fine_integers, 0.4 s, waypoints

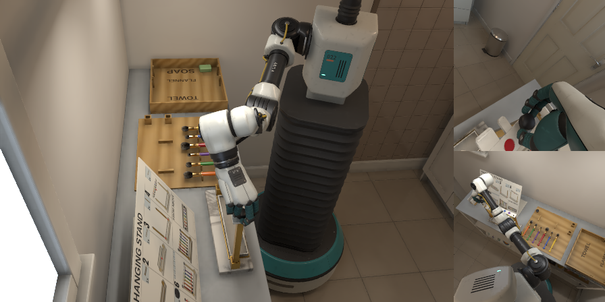R 674 -176 259, 0 1 -100, 69 73 0, 25, tips 16 27 124, 24 66 125, 6 67 126, -10 40 59, -22 40 54. Base. Camera 1276 -101 1016, -72 -15 -68, -25 97 6
67365,-17557,25948,-11625,-29139,-60,2493,1612,2679,12356,2440,6602,12532,616,6743,12605,-997,4035,5927,-2170,3988,5408,0,0,0

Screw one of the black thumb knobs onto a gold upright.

67412,-17449,26022,-22704,-21588,131,733,1576,3011,12361,2310,6218,12483,623,6229,12504,-997,4035,6627,-2070,3888,6008,13,1,4
